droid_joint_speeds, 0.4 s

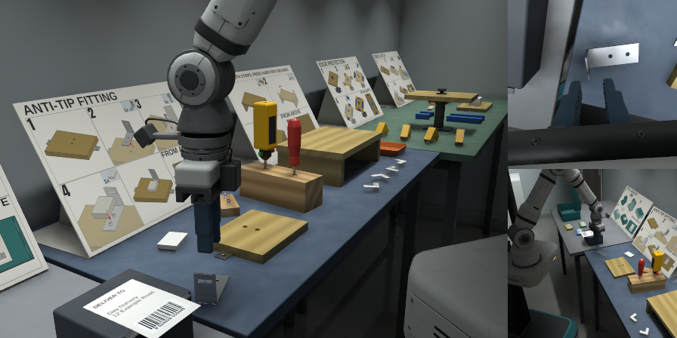R joints -52 32 115 0 33 -5, 357 375 902, 0 0 -100, 84 -54 0, 24. Torso joints 525. Base. Camera -232 525 1179, 90 -33 -28, -35 -94 -1

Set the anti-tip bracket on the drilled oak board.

[-0.03, 0.12, -0.02, 0.00, -0.10, -0.04, 0.78, 0.000, 0.000, 0.000, 0.000]
